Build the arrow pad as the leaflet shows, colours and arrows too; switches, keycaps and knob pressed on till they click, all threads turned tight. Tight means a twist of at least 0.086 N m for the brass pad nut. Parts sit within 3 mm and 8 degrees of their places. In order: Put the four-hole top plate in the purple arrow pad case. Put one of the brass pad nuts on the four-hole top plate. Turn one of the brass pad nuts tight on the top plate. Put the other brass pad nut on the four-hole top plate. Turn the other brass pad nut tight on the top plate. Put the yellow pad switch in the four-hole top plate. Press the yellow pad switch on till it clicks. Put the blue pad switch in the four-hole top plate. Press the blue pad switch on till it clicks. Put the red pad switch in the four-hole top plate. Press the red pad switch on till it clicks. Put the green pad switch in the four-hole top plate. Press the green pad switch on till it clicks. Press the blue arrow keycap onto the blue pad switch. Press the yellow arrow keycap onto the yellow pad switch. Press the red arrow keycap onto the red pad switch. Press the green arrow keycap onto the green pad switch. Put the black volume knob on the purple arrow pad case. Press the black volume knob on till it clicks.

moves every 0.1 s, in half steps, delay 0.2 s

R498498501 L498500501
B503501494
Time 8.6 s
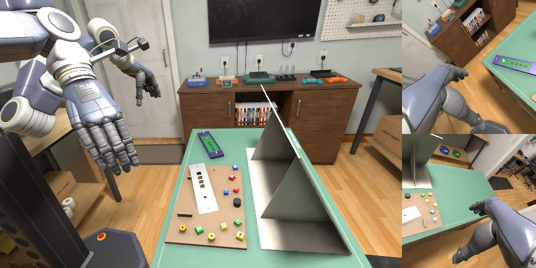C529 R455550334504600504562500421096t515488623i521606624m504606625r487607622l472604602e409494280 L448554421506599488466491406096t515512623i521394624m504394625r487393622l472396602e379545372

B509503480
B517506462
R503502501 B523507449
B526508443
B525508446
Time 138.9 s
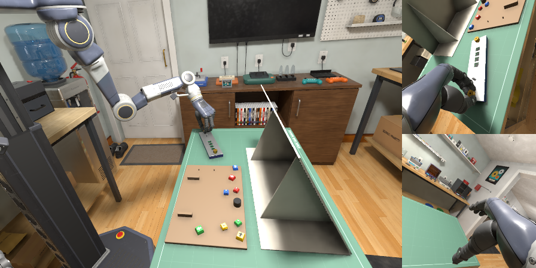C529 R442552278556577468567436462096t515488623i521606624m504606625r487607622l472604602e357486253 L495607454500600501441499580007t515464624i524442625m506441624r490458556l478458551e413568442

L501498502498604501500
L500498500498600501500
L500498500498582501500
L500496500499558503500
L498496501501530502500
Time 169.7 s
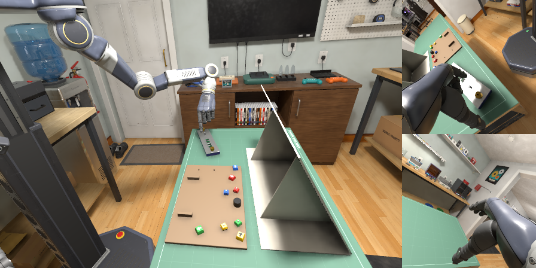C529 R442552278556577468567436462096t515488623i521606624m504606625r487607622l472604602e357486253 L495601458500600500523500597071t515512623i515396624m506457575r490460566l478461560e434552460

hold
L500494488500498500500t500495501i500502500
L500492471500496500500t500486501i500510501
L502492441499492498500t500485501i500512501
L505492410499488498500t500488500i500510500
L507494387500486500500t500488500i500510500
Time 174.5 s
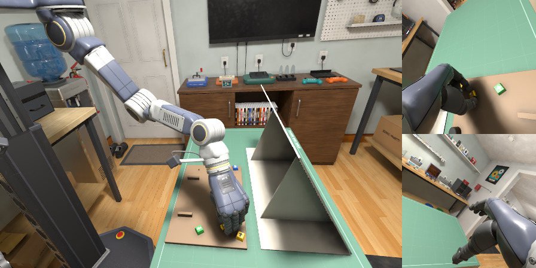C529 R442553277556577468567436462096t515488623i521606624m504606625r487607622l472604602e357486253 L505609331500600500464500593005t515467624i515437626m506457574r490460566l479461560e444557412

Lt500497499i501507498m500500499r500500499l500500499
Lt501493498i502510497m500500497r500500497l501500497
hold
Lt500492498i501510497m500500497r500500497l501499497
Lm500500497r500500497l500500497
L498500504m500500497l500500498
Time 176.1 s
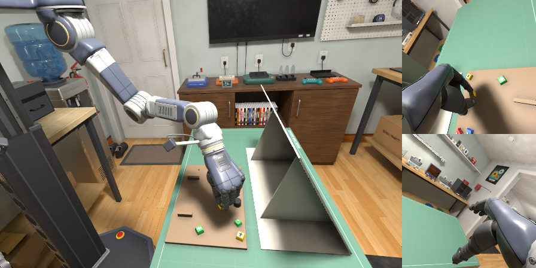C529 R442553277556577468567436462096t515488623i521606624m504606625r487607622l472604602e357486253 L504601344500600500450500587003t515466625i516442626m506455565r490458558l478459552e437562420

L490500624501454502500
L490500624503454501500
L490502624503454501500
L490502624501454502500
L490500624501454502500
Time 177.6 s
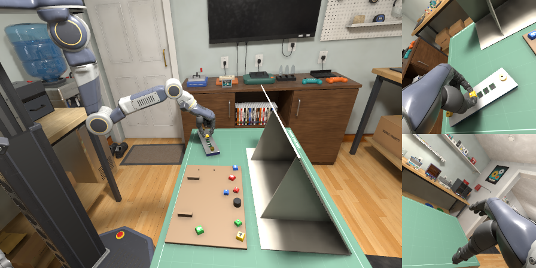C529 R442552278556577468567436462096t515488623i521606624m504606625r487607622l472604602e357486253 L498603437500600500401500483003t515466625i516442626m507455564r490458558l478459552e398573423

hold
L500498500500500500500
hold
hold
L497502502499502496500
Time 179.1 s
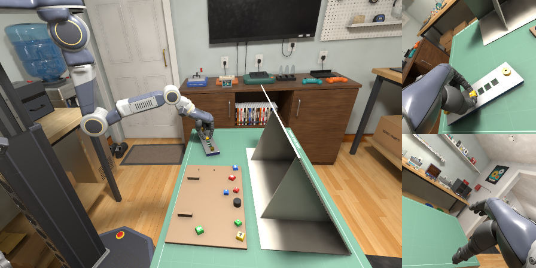C529 R442552277556577468567436462096t515488623i521606624m504606625r487607622l472604602e357486253 L497607439506600501402506482002t516465624i516441626m507455564r490457557l478459552e394573421

Lt500496499i501504499
Lt501500500i500501500
Lt501502500i500499500
Lt500503500i499498500
Lt500505500i500497499
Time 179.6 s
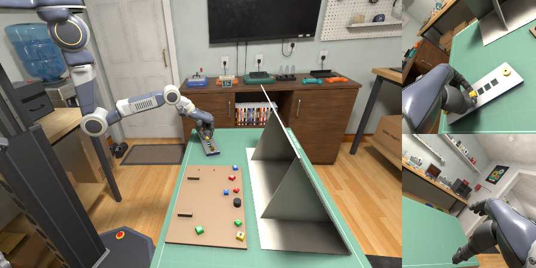C529 R442553277556577468567436462096t515488623i521606624m504606625r487607622l472604602e357486253 L497607438506600501402506482003t516466624i516440627m507455564r490457557l478459552e394573421

Li500496499
Lt500505500
Lt500505500
L498498501501500502500t500505501
L498490501501500504500
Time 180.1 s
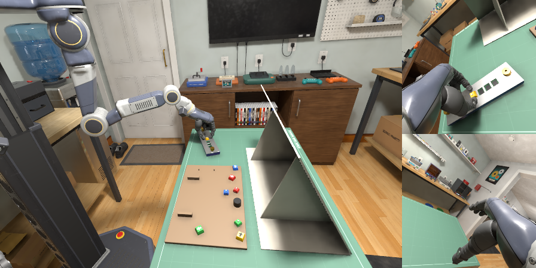C529 R442553277556577468567436462096t515488623i521606624m504606625r487607622l472604602e357486253 L497607439506600501402506482008t516468623i515436626m507455564r490457557l478459552e394573421

L500484500499500506500t500503501
L501482502497500507500t500498500m500500502r500500502l500500502
L499486503499500506500t499497500r500500504l500501503
L498492501i500501500m500503505r500500504
Lm500501504r500502506l501502504
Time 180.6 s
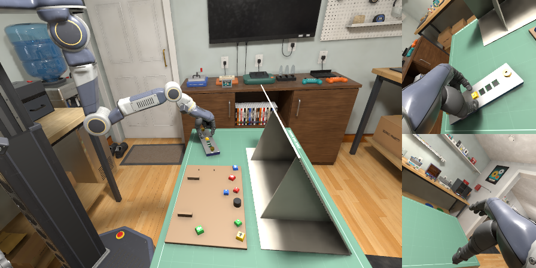C529 R442553277556577468567436462096t515488623i521606624m504606625r487607622l472604602e357486253 L497605438501600500402501482013t516473624i515435626m507455565r490458558l478459552e397573422

Lr500502504
Lm500500502r500502503l501501503
Lt500496500i500506500m500500505r500500502l500500503
L499500503
L499502503t500496500i501507500r500500501
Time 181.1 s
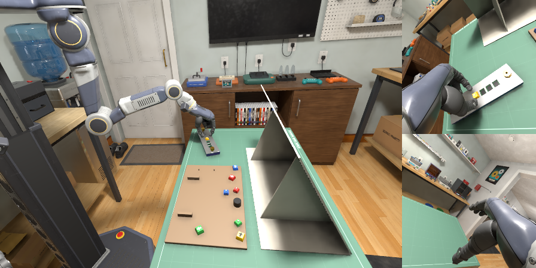C529 R442552277556577468567436462096t515488623i521606624m504606625r487607622l472604602e357486253 L497604438500600500402500482009t515471624i515436626m507457570r490460565l479461558e397573422

L499504503t500496500
L498504501t499496500
L498504501t500499500i500503499
L500506500t501493498i501509497m500500499r500500498l501500498
L498510501t500498500i499500500m500499500r501500500l501500500
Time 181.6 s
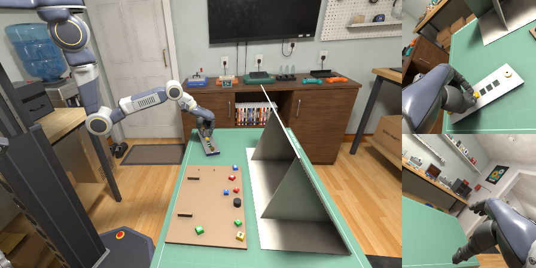C529 R442553277556577468567436462096t515488623i521606624m504606625r487607622l472604602e357486253 L497604439500600500402500482000t515464624i516444626m507457574r490460566l478461560e397573422

L498512501i500497501r500500501
L498514501t499502501i499495501r500500501l500500501
L497520499
L496524501i499494502
L496526501i499493502
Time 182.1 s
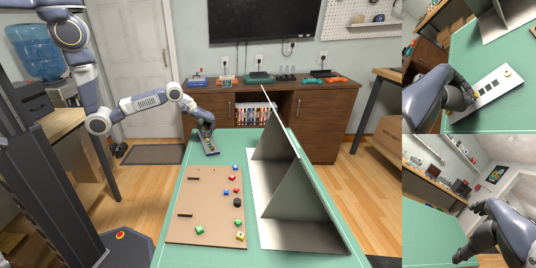C529 R442552277556577468567436462096t515488623i521606624m504606625r487607622l472604602e357486253 L498606439501600500402501482000t515461624i517448624m507456574r490460566l479461560e397573422

L496528501t500502501
L496524501i499492503
L496516501t500503501i499491503
L498506501
L498494501i498490503
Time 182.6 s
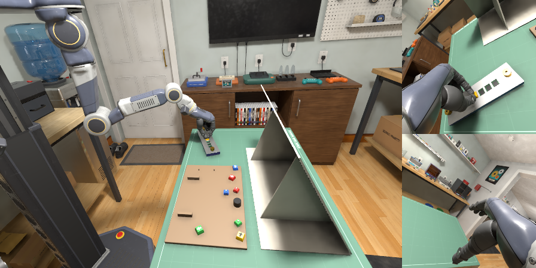C529 R441553277556577469567436462096t515488623i521606624m504606625r487607622l472604602e357486253 L498606439502600501402502482000t515461624i517447624m507456574r490460566l479461560e397573422

L498484501
L497476502i500502499
L496480501t500499500i501506498
Li501505498
L498498501
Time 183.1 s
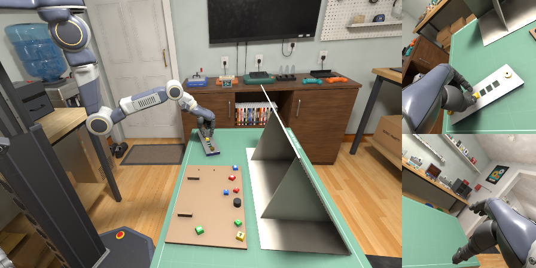C529 R442553278556577468567436462096t515488623i521606624m504606625r487607622l472604602e357486253 L498603438500600500402500482002t515464625i515439627m507456574r490460566l479461560e398573423

Li500501500
hold
hold
L498502501
L498504501
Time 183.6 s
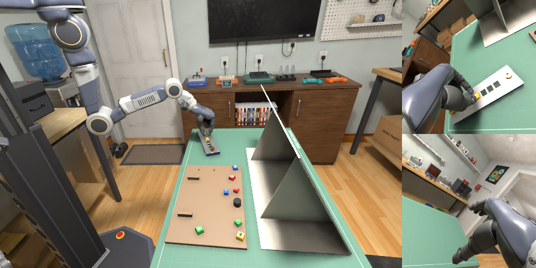C529 R442552277556577468567436462096t515488623i521606624m504606625r487607622l472604602e357486253 L497602438500600500402500482000t515463625i516444626m507456574r490460566l479461560e398573423

L498508501
L498510501
L498510501
L498510501
L498512501
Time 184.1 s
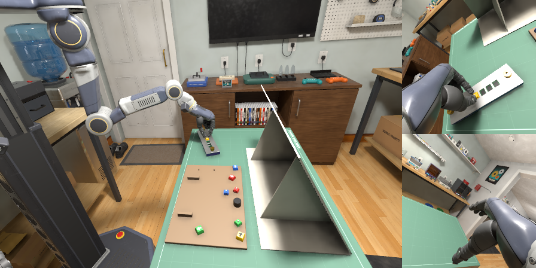C529 R442552277556577468567436462096t515488623i521606624m504606625r487607622l472604602e357486253 L497604438500600500402500482000t515463625i516444626m507456574r490460566l479461560e397573422

L498514501
L498514501
L498518501
L498524501t500499499
L497528502t500498499
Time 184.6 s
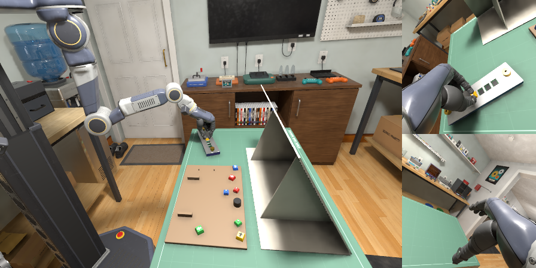C529 R442552277556577468567436462096t515488623i521606624m504606625r487607622l472604602e357486253 L497606438501600500402501482000t515463625i516444626m507456574r490460566l479461560e397573422

L497532502i500502499
L497532502t501496499
hold
L497524502i501503499
L497514502t501492498i501508498m500500499r500500499l500500499
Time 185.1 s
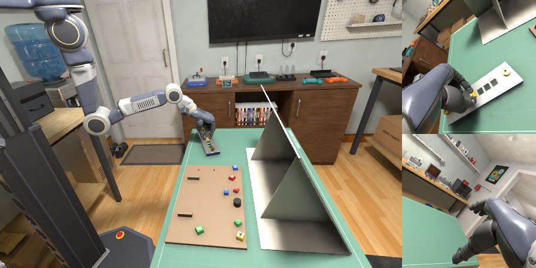C529 R441553277556577469567436462096t515488623i521606624m504606625r487607622l472604602e357486253 L498607438502600501402502482001t515465624i516442626m507456574r490460566l479461560e397573422

L497502502m500500497r500500497l500500498
L497488502l501500497
L497478502m500500497r500500497
L496474501t500494498i501507497m500500497r500500497l501499498
L497480499t499503501i499496501m500501503r500500502l500500502
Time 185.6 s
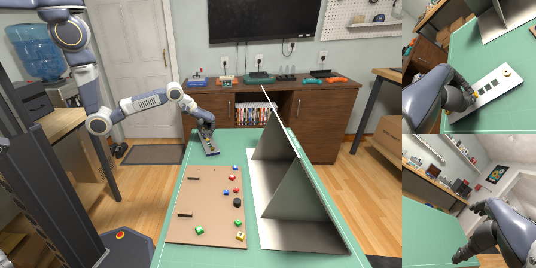C529 R442553277556577468567436462096t515488623i521606624m504606625r487607622l472604602e357486253 L497605439500600500402500482000t515460623i517448625m507456571r490460564l479461557e397573422

Lr500500502
Ll500500502
Lr500500502l500500501
Ll500500501
hold
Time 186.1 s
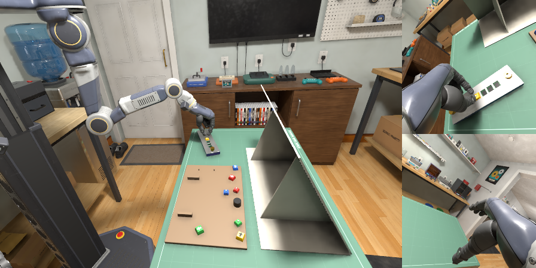C529 R442552277556577468567436462096t515488623i521606624m504606625r487607622l472604602e357486253 L497602438500600500402500482000t515462624i516445625m507457574r490460565l479461559e398573423

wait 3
L498494494500504500500t501509500i499491500
L501488480500514500500
L507486452500534500500
L512490423500554500500t500503500
L515494399500570500500
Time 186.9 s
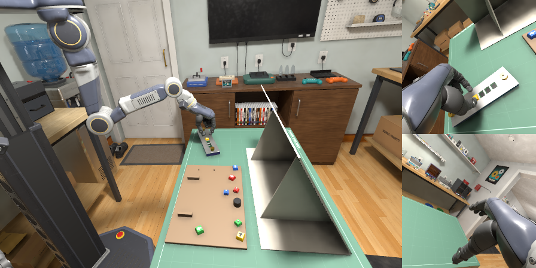C529 R442552277556577468567436462096t515488623i521606624m504606625r487607622l472604602e357486253 L498601435500600500401500490007t515469624i515437625m507457574r490460566l479461560e398573423

L516498386498580501500e543496525
L517498381498584501500
L518500383499584498500
L517500381497584499500
L517498381498584501500
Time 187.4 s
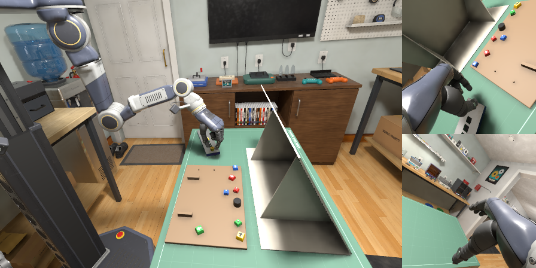C529 R442552277556577468567436462096t515488623i521606624m504606625r487607622l472604602e357486253 L503600406500600501418499557010t515471624i515436625m507457574r490460566l479461560e408572428

L517498381498584501500
L517498381497584499500
L516500389497578499500
L514502405499568498500
L509504434499546498500
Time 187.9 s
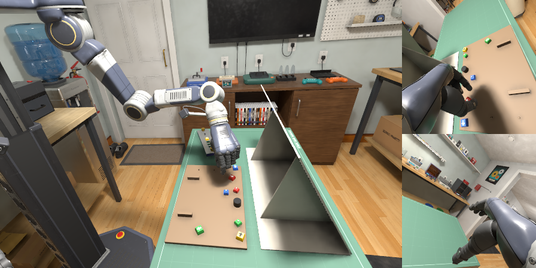C529 R442552277556577468567436462096t515488623i521606624m504606625r487607622l472604602e357486253 L508600373500600500483500599010t515471624i515436625m507457574r490460566l479461560e434563430

L503504465497524499500
L500504488497510499500
hold
hold
hold
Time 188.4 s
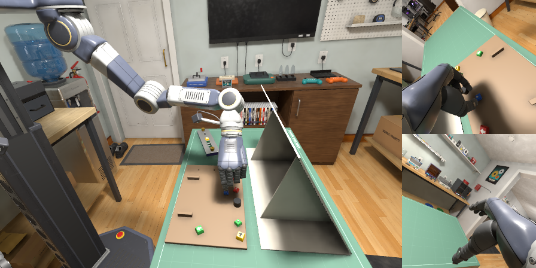C529 R442553277556577468567436462096t515488623i521606624m504606625r487607622l472604602e357486253 L510601360500600500514500599010t515471624i515436625m507457574r490460566l479461560e449553422

L500508500
L500518500
L498526501500502500500
L497530502
L498524501
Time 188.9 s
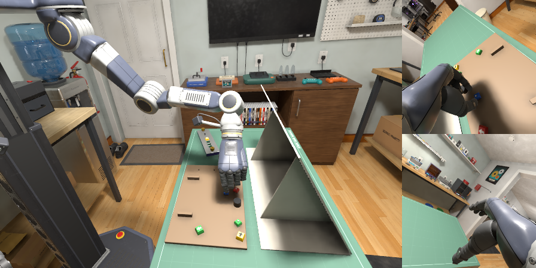C529 R442553277556577468567436462096t515488623i521606624m504606625r487607622l472604602e357486253 L510604360500600500514500599010t515471624i515436625m507457574r490460566l479461560e449553421

L498516501
L498508501
hold
hold
Lt500496500i500504500
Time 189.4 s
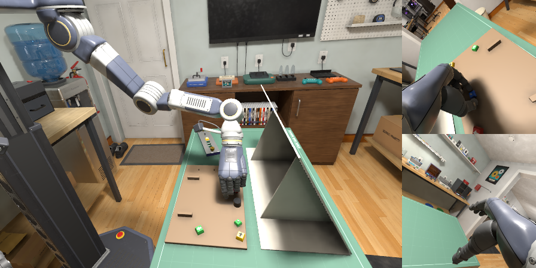C529 R442552277556577468567436462096t515488623i521606624m504606625r487607622l472604602e357486253 L510609360500600500514500599010t515471624i515436625m507457574r490460566l479461560e449553420

hold
Lt500496500i501505500
Lt500496500i501507500
Lt500496500
Lt500501500i501504499
Lt500497498i501507497m500500499r500500499l500500499
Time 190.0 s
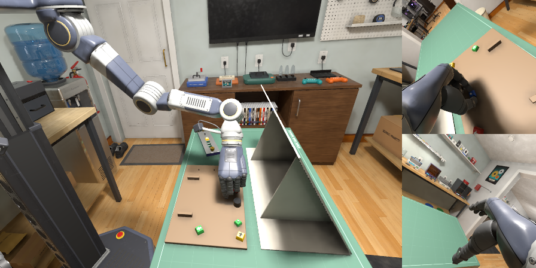C529 R442553277556577468567436462096t515488623i521606624m504606625r487607622l472604602e357486253 L510609360500600499514501599004t515467624i515439626m507457574r490460566l479461560e449553420

Lt500493498i501509497m500500497r500500497l501500497
hold
Li501507498m500500497r500500497l501500497
Lt501493498m500500497r500500497l500500497
L499494503m500500497r500500497
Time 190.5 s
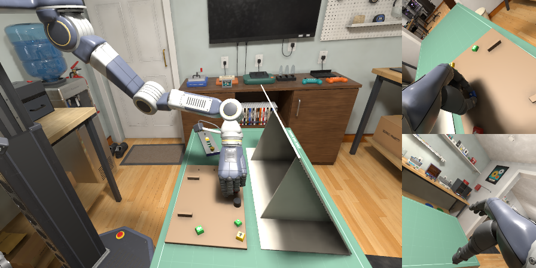C529 R442553277556577468567436462096t515488623i521606624m504606625r487607622l472604602e357486253 L510609360500600499514501599002t515466624i516441626m507457572r490460564l479461557e449553420

L499488503m500500497r500500497l500499498
L498474504500498500500
L497462509500492500500m500500497r500499498l500499499
L492462532500476500500
L489472555500456500500
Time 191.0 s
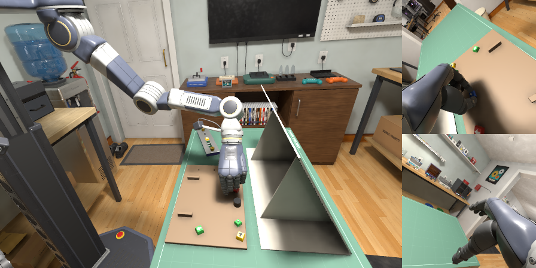C529 R442553277556577468567436462096t515488623i521606624m504606625r487607622l472604602e357486253 L510607360500600500514500599002t515466624i516441626m507456567r490460560l479460554e449553421

L486486581500438500500m500499499r499499499l500499499e424550545
L485494596500424500500
L483498602500420500500
L483500602500418500500
L483500602501418502500
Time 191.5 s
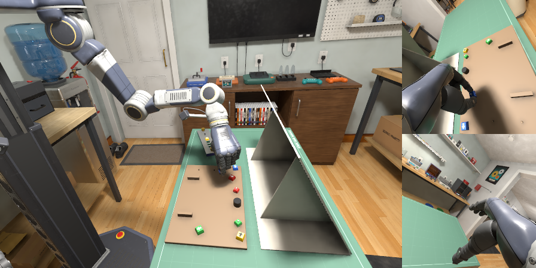C529 R442552278556577468567436462096t515488623i521606624m504606625r487607622l472604602e357486253 L507601377500600500468500595003t515466624i516441626m507456565r490459558l478459553e432564430

L484500604501418502500
L484500604503416501500
L484500604503418501500
L485502601502420499500
L485504596500424500500
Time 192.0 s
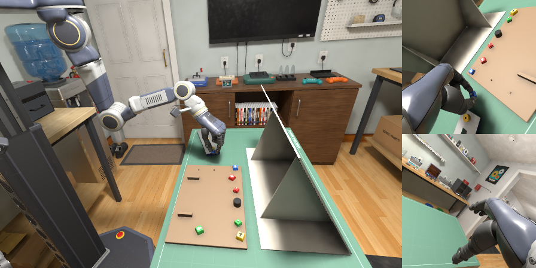C529 R442553277556577468567436462096t515488623i521606624m504606625r487607622l472604602e357486253 L503600405500600499410500544003t515466624i516441626m507455565r490459558l478459552e407572427

L487512578501438502500
L491520556503456501500
L497520531503476501500
L499516510
L498510501
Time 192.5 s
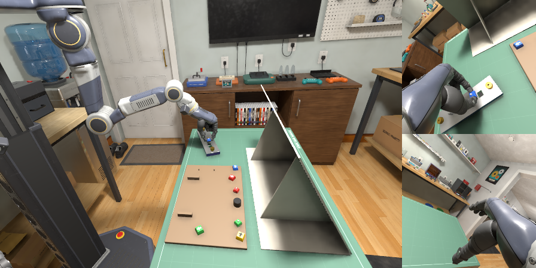C529 R442552277556577468567436462096t515488623i521606624m504606625r487607622l472604602e357486253 L499603428500600499401500483003t515466624i516441626m507455565r490459558l478459552e398573423

hold
L498500501
hold
Lt502493498i501506498r500499499
L501504502500496500500
L501508502500492500500
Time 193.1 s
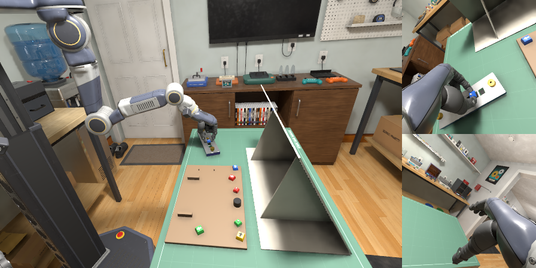C529 R442553277556577468567436462096t515488623i521606624m504606625r487607622l472604602e357486253 L499605429500600500402500480003t515466624i516441626m507455565r490459558l478459552e398573423

L500508500500494500500
L498506501500496500500
L498506501
L498504501
hold
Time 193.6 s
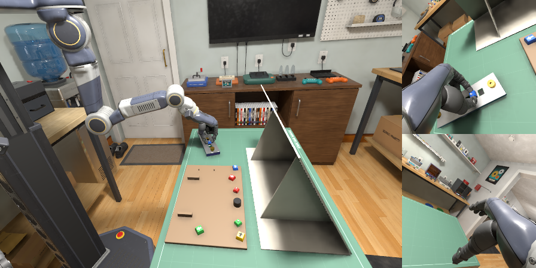C529 R442553277556577468567436462096t515488623i521606624m504606625r487607622l472604602e357486253 L500607429500600500403500476003t516466624i516441626m507455565r490458557l478459552e398573423

hold
Lt500496499i500503499
Lt500501500i500501500
Lt500502500i500498500
Lt500502500i500497500
Lt500502500i499496500
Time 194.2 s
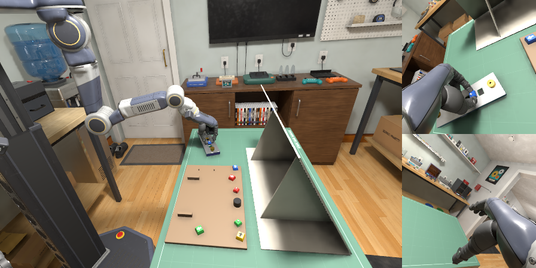C529 R442553277556577468567436462096t515488623i521606624m504606625r487607622l472604602e357486253 L499607429500600500403500475004t516467624i516441626m507455565r490458557l478459552e398573423

hold
Lt500502500i499496501
Lt501502500
L499498503i500496501
L499490503t500499500
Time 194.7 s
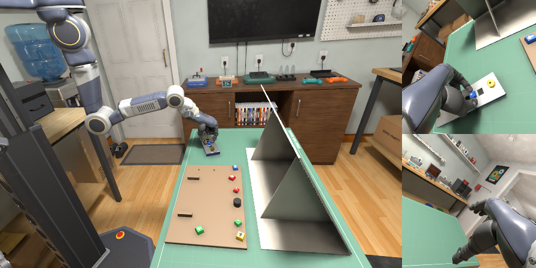C529 R442553277556577468567436462096t515488623i521606624m504606625r487607622l472604602e357486253 L499607429500600500403500475008t516470624i515439625m507455565r490458557l478459552e398573423

L499484503i500497500
L498482501m500501503r500501502l500501502
L498486501t499500500i499500499m500502504r500501504l501502503
Li500501500m500500503l501502503
L498498501i500501500m499500502l501502503
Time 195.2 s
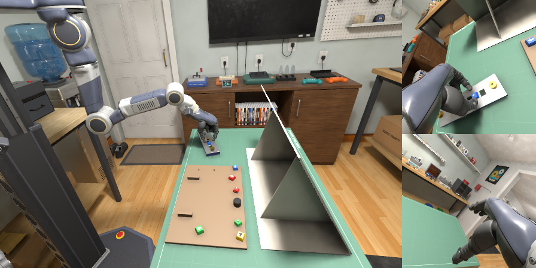C529 R442553277556577468567436462096t515488623i521606624m504606625r487607622l472604602e357486253 L499604429500600500403500475009t516470624i515435626m507456566r490459558l478460553e398573423

Lm499500502r500500502
Lr500500502l500500502
Lt499496500i500506500m500500505r500501505l500499503
L498500501
L498502501t500496500i501506500
L498504501t500496500i500504500
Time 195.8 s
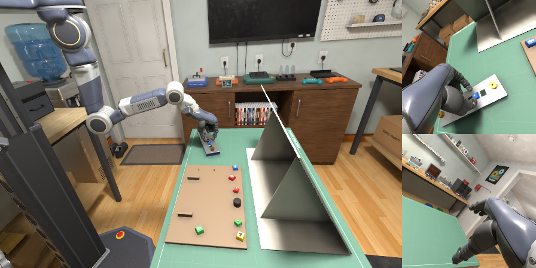C529 R442553277556577468567436462096t515488623i521606624m504606625r487607622l472604602e357486253 L499604429500600500403500475005t515468624i515438626m506457572r490460565l479461559e399573423

L498504501t500499500i500503499
L498504501t500494498i501508497m500500499r500500499l500500499
L498508501t500498500i500501500m500499500l501500500
L498510501t501495499i501504499
L498512501t501489496i502511496m500500497r500500498l500500498
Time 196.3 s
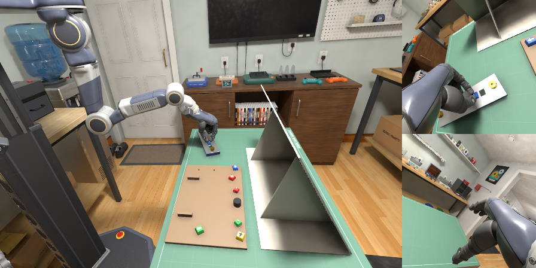C529 R442553277556577468567436462096t515488623i521606624m504606625r487607622l472604602e357486253 L499605429500600500403500475000t515462623i517447624m506457574r490460566l478461559e398573423

L498516501t500501501i500497501m500500501r500500501l500500501
L496520501r500500501l500500501
L496528501i499494502m500500502
L498532501t500504502i499494502
L498538501t500505502i498493502
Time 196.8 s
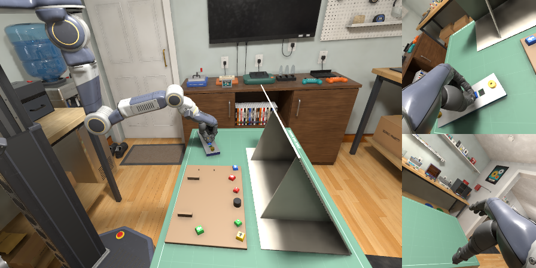C529 R441552277556577468567436462096t515488623i521606624m504606625r487607622l472604602e357486253 L500606429501600501403502475000t515459623i517448624m506456574r490460566l479461560e398573423

Lt500506502i498492502
L497536502t500507501i498491502
L497530502t500508502i498490503
L497520502i498489503
L496508501t500509502i498488503
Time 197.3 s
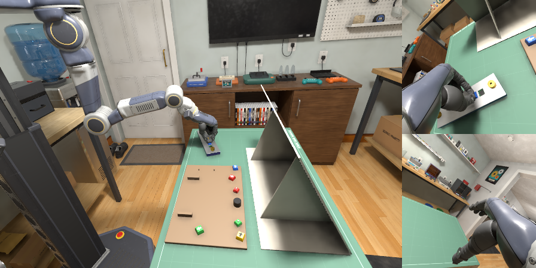C529 R441552277556576469566436462096t515488623i521606624m504606625r487607622l472604602e357486253 L500606429502600501403502476000t515459623i517448624m506456574r490460566l479461560e398573423

L496494501i498487503
L497484502t500501500
L499476503t500496499i500499500
L497480502t500495499i501506498
Li501507498
